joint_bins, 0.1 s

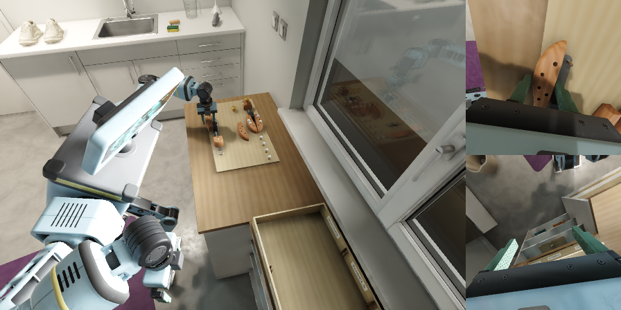R joints 30 118 30 121 -53 94 -138, 362 -353 295, 0 0 -100, 0 100 0, 110. L joints 144 105 -113 116 84 -89 -68, 335 546 44, 0 0 -100, 98 17 0, 49. Torso joints 308. Base. Camera 544 -526 945, -5 67 -74, 100 4 -2

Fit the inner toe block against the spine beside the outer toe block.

128 128 128 128 128 128 128 255 129 128 134 129 131 122 128 102 128 128 128 128
